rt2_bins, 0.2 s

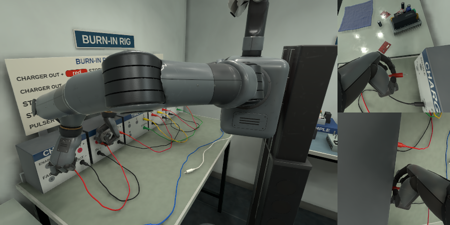R 629 114 94, 46 54 -71, -55 -45 -70, 0, tips 13 36 106, 25 55 109, 6 45 63, -14 43 57. L 615 307 119, 29 -43 -85, 13 -87 48, 0, tips 17 -34 107, 25 -56 108, 6 -45 64, -14 -43 56. Base. Camera 130 707 495, 27 -90 -33, -96 -29 0

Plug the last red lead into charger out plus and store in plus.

0 123 130 127 128 128 128 255 123 116 135 129 140 138 128 128 128 128 128 128 128 128 128 128 128 128 255 128 128 128 128 128 128 128 128 128 128 128 128 128 128 128
